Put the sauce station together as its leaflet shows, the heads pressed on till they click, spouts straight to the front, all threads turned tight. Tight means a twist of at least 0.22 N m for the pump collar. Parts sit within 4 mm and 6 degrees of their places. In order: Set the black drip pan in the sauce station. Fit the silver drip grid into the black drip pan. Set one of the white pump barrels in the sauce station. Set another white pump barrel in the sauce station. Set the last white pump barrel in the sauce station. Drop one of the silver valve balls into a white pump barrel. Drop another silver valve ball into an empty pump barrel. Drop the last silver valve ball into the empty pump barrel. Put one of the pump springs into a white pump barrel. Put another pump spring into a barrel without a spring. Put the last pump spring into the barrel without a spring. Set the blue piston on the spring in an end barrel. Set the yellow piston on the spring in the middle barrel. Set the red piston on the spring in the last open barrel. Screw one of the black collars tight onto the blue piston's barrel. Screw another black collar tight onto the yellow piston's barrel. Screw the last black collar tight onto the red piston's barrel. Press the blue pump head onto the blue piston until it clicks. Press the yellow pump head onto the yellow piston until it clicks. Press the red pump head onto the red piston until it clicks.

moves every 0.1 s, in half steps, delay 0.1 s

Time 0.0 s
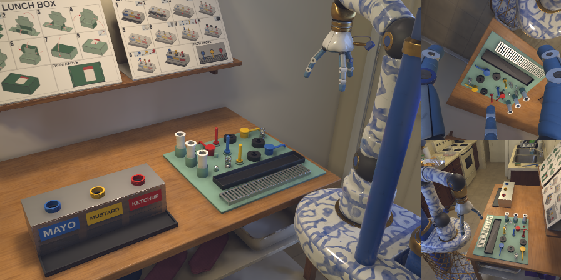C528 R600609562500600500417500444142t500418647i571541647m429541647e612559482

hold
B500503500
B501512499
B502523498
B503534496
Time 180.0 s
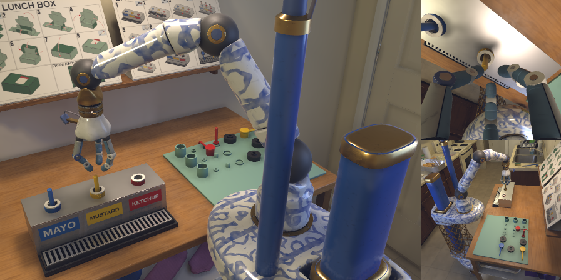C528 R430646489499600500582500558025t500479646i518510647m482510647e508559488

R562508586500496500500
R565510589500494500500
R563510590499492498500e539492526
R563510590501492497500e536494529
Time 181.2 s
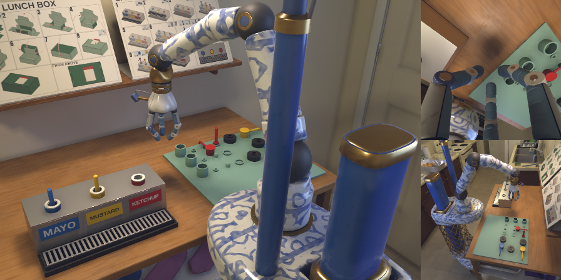C528 R469652544500600499573501568025t500479646i518510647m482510647e530555502

R563512590502494499500e528520542
R563510590502494499500
R562510589502492499500
R563510590502492499500
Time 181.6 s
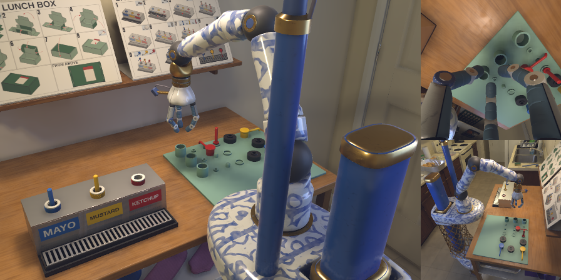C528 R483655563500600499570501571025t500479646i518511647m482510647e535559511

R563510590501494502500
R563510590501494502500
R563512590502494499500
R563512590502496499500
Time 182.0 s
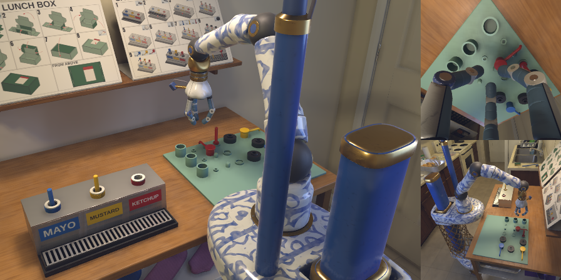C528 R496657582499600499566501575025t500479646i518511647m482510647e539565520

R559514584502496499500
R551518572e519546543
R536520550
R519520528
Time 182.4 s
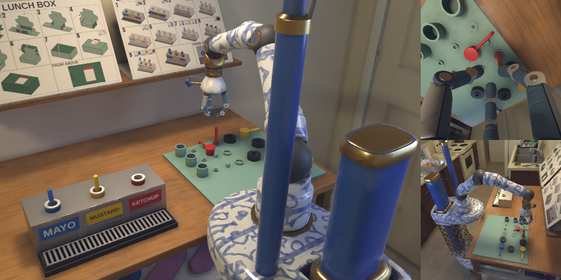C528 R509660600500600499564501577025t500479646i518511647m482511647e543575530

R507516510
hold
R500502500
hold
